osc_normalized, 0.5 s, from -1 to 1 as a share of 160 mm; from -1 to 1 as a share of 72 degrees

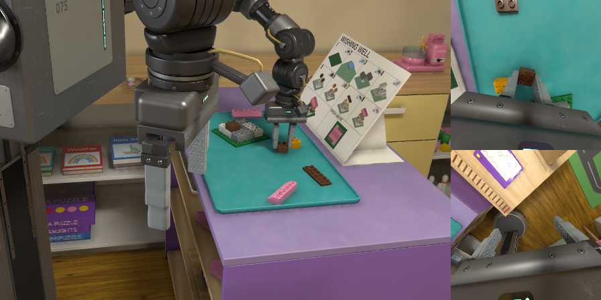R 451 -368 1150, 0 0 -100, 0 -100 0, 110. L 453 492 813, 0 0 -100, -93 -38 0, 31. Base. Camera 610 -820 1437, -21 87 -45, 96 26 5

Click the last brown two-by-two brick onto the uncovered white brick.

[0.000, 0.000, 0.000, 0.000, 0.000, 0.000, -1.00, -0.361, 0.285, 0.270, 0.002, 0.001, 0.196, 0.63, 0.000, 0.000, 0.000]
